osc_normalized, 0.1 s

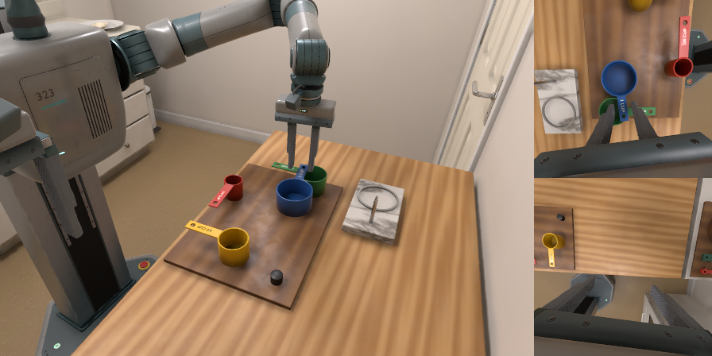R 467 -331 256, 0 0 -100, 0 -100 0, 128. L 566 251 93, 0 0 -100, -98 -22 0, 38. Camera 840 -433 568, -39 72 -58, 88 48 1

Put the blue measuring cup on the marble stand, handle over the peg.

[0.000, 0.000, 0.000, 0.000, 0.000, 0.000, -1.00, 0.008, -0.007, -0.067, 0.000, 0.000, -0.030, 0.41]
